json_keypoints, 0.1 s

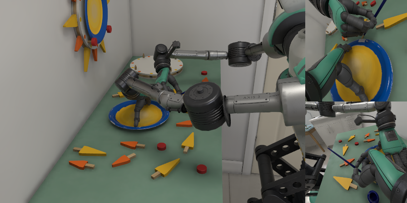R 454 -179 62, -66 32 -68, 42 91 2, 0, tips 18 38 106, 19 54 108, 7 45 62, -10 43 56, -22 42 51. L 583 -131 2, 0 -1 -100, 4 100 -1, 96, tips 15 37 105, 21 -130 107, 4 -131 108, -13 -131 105, -31 -125 83. Base. Camera 331 878 603, 18 -87 -46, -98 -19 -3
{"right": {"points": [532.4, -216.9, 143.9, 449.4, -187.9, 61.6, 457.7, -169.7, 62.1], "thumb": [17.8, 38.2, 106.0], "index": [19.0, 53.6, 107.7], "middle": [6.7, 45.2, 62.3], "ring": [-9.8, 42.9, 56.2], "little": [-22.2, 41.5, 50.9]}, "left": {"points": [583.0, -130.4, 121.9, 585.3, -73.4, 1.5, 580.3, -189.3, 2.4], "thumb": [14.9, 37.3, 104.7], "index": [21.0, -129.7, 107.0], "middle": [4.3, -130.5, 108.1], "ring": [-12.6, -131.1, 104.7], "little": [-30.9, -125.1, 83.2]}, "base": [0.0, 0.0, 0.000]}

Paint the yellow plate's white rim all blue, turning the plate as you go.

{"right": {"points": [533.3, -216.8, 143.4, 450.3, -188.0, 61.1, 458.5, -169.8, 61.5], "thumb": [19.7, 58.2, 95.3], "index": [25.9, 29.5, 80.0], "ring": [-9.9, 43.0, 56.0], "little": [-21.9, 41.5, 50.9]}, "left": {"points": [582.3, -131.1, 116.5, 584.2, -73.0, -3.4, 578.7, -188.9, -3.5], "thumb": [16.2, 39.2, 102.7], "index": [21.0, -129.4, 107.0], "middle": [4.9, -131.6, 108.7], "ring": [-12.6, -130.8, 105.0], "little": [-31.1, -125.4, 83.0]}}
